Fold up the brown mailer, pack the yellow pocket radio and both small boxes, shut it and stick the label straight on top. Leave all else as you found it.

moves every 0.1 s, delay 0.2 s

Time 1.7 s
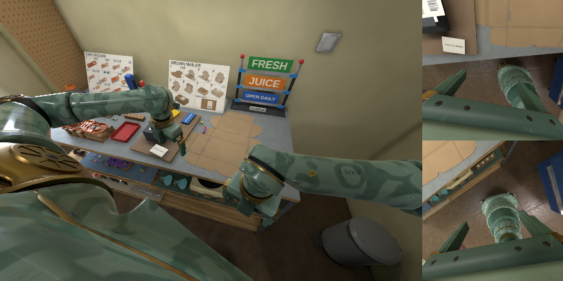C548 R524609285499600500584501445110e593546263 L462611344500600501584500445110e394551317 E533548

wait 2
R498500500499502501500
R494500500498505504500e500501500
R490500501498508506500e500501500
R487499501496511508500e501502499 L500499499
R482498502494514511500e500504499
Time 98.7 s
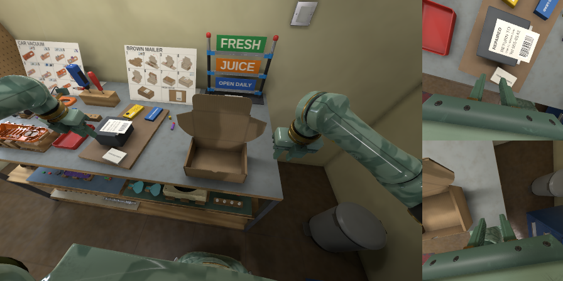C550 R559601319502599514599500486030e611572269 L381604346502598520600499494030e367544263 E508550

L478500502
L494500501
hold
hold
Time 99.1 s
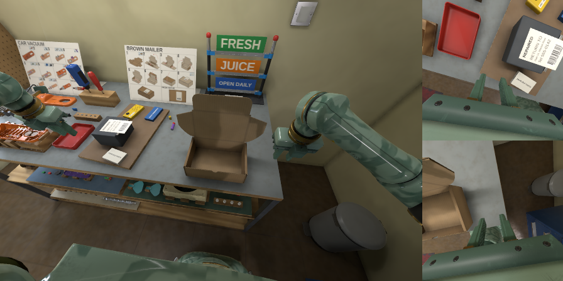C550 R559601319502599514599500486030e611572269 L364603348501599517600499496030e368546265 E508550

hold
hold
B502503496
B505510484
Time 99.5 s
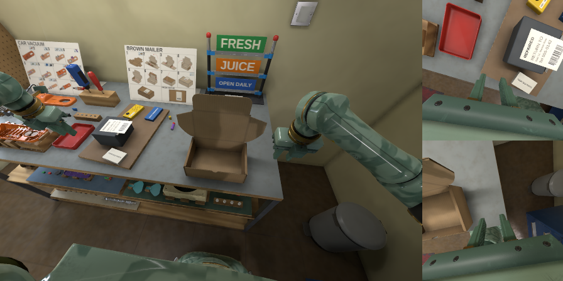C550 R559601319502599514599500486030e611572269 L364603348501598517600500496030e368546265 E508550

B510520468
B516530452
B520536441
B522540435
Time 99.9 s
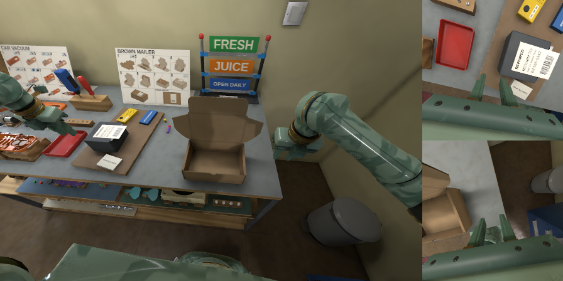C550 R559601320502599514599500486030e611572270 L364603348500598518600500496030e367546266 E508550

B523540435
B521537440
B517531450
B512523463
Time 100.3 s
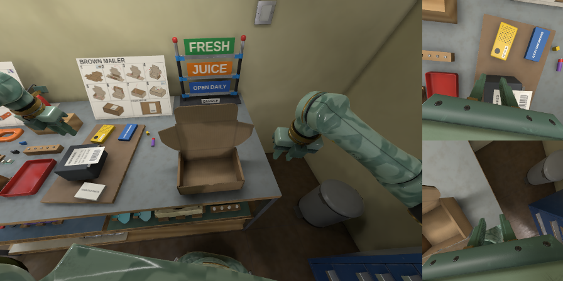C550 R559601319502599514599500486030e611572269 L364603348501598517600500496030e368546266 E508550

B506512480
hold
hold
hold
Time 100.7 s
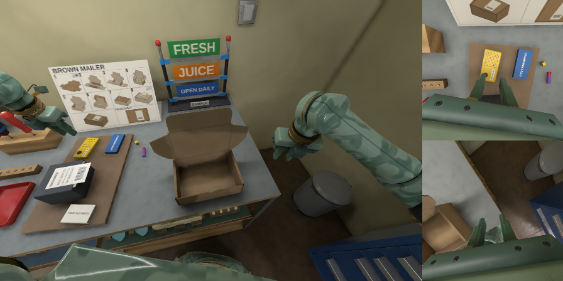C550 R559601319502599514599500486030e612572269 L364604348501599517600500496030e368546265 E508550

hold
L498513502500500500540
L497525503500500500540
L498531502500500500532
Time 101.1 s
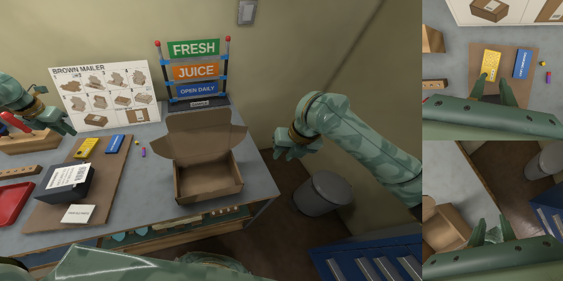C550 R559601319502599514599500486030e611572269 L364604348500598517600500496036e368546265 E508550

L499528501
L500516500
hold
hold
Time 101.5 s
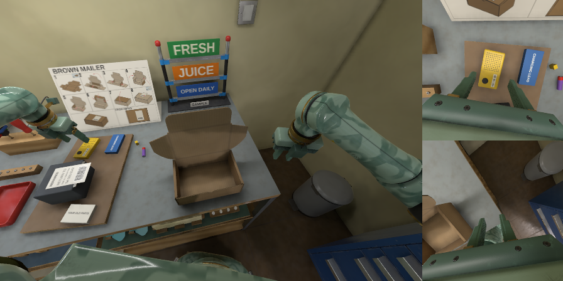C550 R559601319502599514599500486030e611572269 L363615349501599517600500496070e369550268 E508550

hold
L500500500
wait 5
L501499500
hold
L500499500
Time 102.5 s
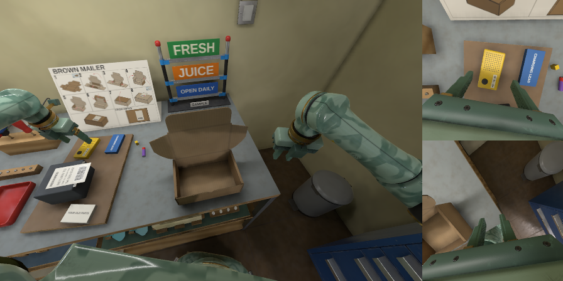C550 R559601319502599514599500486030e611572269 L363617349501599517600500496083e369551268 E508550

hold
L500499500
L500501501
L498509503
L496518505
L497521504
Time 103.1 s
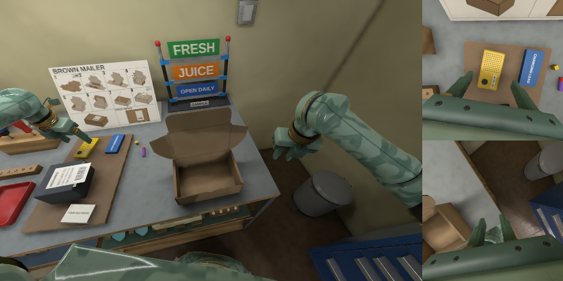C550 R559601319502599514599500486030e611572269 L363617349501599517600500496083e370551268 E508550

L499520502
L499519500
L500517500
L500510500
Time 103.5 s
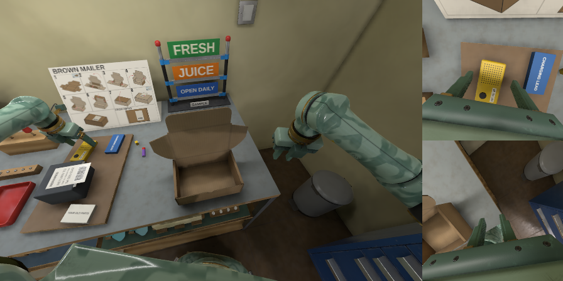C550 R559601319502599514599500486030e611572269 L362624351501599517600500496083e372556271 E508550

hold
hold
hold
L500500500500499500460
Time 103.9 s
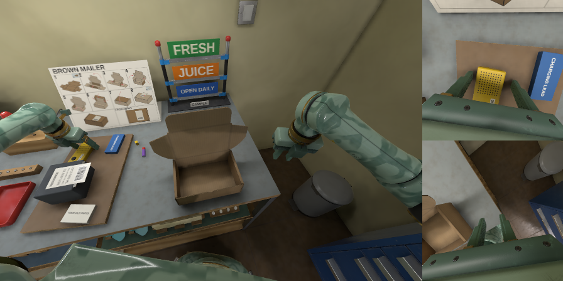C550 R559601319502599514599500486030e611572269 L362630351501599517600500496083e373558272 E508550

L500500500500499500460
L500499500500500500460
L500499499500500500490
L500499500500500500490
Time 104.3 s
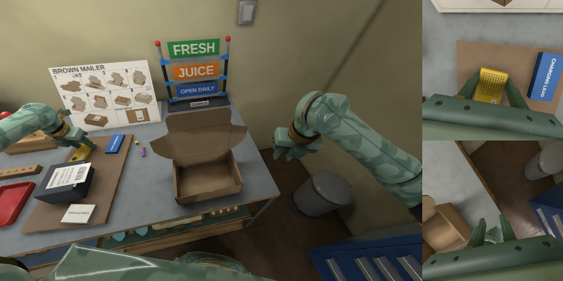C550 R559601319502599514599500486030e611572269 L362630351500599517600500496057e373558272 E508550

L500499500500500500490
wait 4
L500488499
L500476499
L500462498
